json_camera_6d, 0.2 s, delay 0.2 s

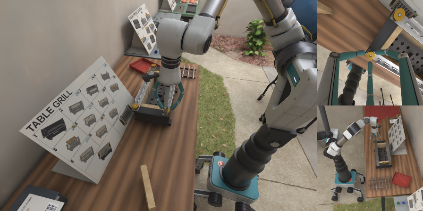R 32 15 639, -2 72 70, 15 -69 71, 36, tips 0 -24 199, 21 12 199, -22 12 200. Base. Camera 1462, 3 -71 -70
{"arm": {"position": [0.032, 0.015, 0.639], "rotation": [-0.988, -0.124, 0.095, 0.154, -0.687, 0.710], "gripper": 0.036, "thumb": [0.000, -0.024, 0.199], "index": [0.021, 0.012, 0.199], "middle": [-0.022, 0.012, 0.200]}, "base": [0.000, 0.000, 0.000]}

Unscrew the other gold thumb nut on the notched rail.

{"arm": {"position": [0.032, 0.021, 0.645], "rotation": [-0.957, -0.218, 0.190, 0.288, -0.665, 0.690], "gripper": 0.036, "thumb": [0.000, -0.025, 0.199], "index": [0.021, 0.013, 0.199], "middle": [-0.022, 0.012, 0.200]}, "base": [0.000, 0.000, 0.000]}
